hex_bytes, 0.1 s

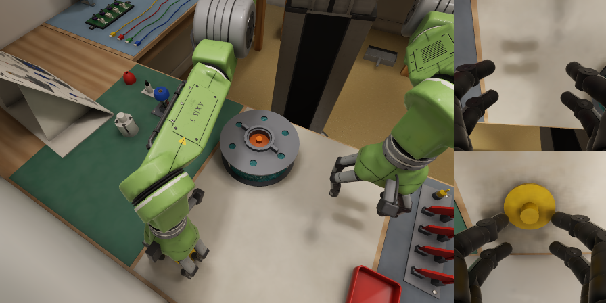R -130 537 86, -10 98 -18, 87 0 -49, 43, tips 18 -29 146, 18 30 147, -18 29 147, -18 -29 147. L 237 460 183, 0 100 0, -89 0 45, 73, tips 19 44 147, 18 -44 147, -18 -44 146, -18 44 146. Base. Camera 576, -4 85 53, 100 5 0

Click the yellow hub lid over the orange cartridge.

80C7F8822800800800D3A7F98318018007D68018007D180180082F8018008008008008008006C2800800800800800800800800800800800800800800800
